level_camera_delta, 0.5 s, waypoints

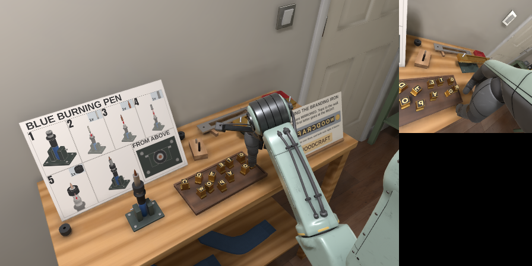R 139 575 601, 0 100 0, 23 0 97, 16, tips 20 31 148, 20 80 150, 7 53 89, -14 48 80. Base. Camera 1532, -1 63 77, 100 2 0

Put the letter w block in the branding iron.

R405546476500437499501t500500500i500501500m500500500r500500500 B500500500
